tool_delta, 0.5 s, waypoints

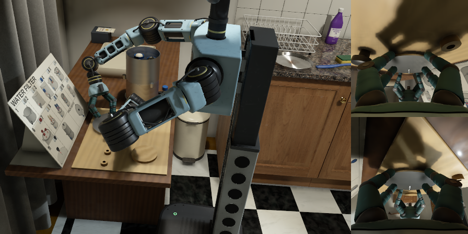R -252 847 1312, 34 82 -46, 81 0 58, 58, tips 19 -36 131, 19 38 131, -19 36 131, -19 -36 131. L -173 848 1202, -34 82 46, -81 0 -59, 57, tips 18 37 131, 19 -37 131, -19 -36 131, -19 36 131. Base. Camera 1681, 4 54 84, 100 -7 0

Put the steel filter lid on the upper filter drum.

R497500499500489500485t500501500i500496500m500500500r500500500 L498499497500488500497t500498499i500501500m500499500 B500500500
